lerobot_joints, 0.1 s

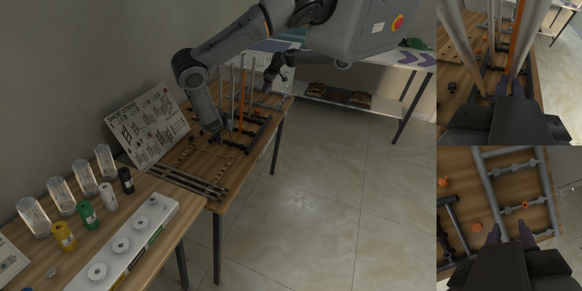R joints 23 14 -25 64 -21 -59 18, 597 -216 138, 36 -5 -93, 38 -90 19, 40. L joints 39 57 -111 88 23 17 49, 369 208 150, 44 -75 -49, -86 -50 0, 15. Torso joints 624. Base. Camera -514 846 862, 66 -42 -62, -54 -84 0
{"right_j1.pos": 22.6, "right_j2.pos": 13.7, "right_j3.pos": -25.2, "right_j4.pos": 63.8, "right_j5.pos": -20.7, "right_j6.pos": -58.6, "right_j7.pos": 17.8, "right_grip.pos": 42, "left_j1.pos": 38.9, "left_j2.pos": 56.9, "left_j3.pos": -111.5, "left_j4.pos": 88.2, "left_j5.pos": 23.5, "left_j6.pos": 17.4, "left_j7.pos": 49.1, "left_grip.pos": 16, "t1.pos": 624.3, "forward.pos": 0.0, "left.pos": 0.0, "turn_left.pos": 0.0}

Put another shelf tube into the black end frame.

{"right_j1.pos": 22.3, "right_j2.pos": 13.9, "right_j3.pos": -25.1, "right_j4.pos": 64.2, "right_j5.pos": -20.8, "right_j6.pos": -58.8, "right_j7.pos": 17.9, "right_grip.pos": 42, "left_j1.pos": 38.1, "left_j2.pos": 56.3, "left_j3.pos": -111.8, "left_j4.pos": 87.1, "left_j5.pos": 22.8, "left_j6.pos": 16.6, "left_j7.pos": 49.0, "left_grip.pos": 0, "t1.pos": 623.7, "forward.pos": 0.0, "left.pos": 0.2, "turn_left.pos": 0.0}
